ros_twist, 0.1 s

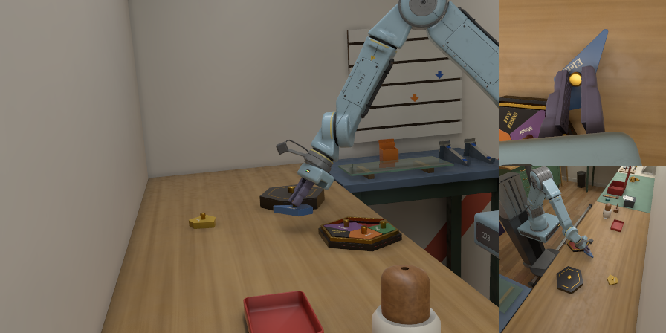R 600 -154 75, 61 12 -78, 19 -98 0, 12. Camera 827 1020 404, -10 -97 -20, -99 12 -7

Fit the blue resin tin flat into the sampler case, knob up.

twist: {linear: {x: -0.097, y: 0.033, z: 0.004}, angular: {x: 0.02, y: 0.00, z: 0.71}}
gripper: {position: 0.000}
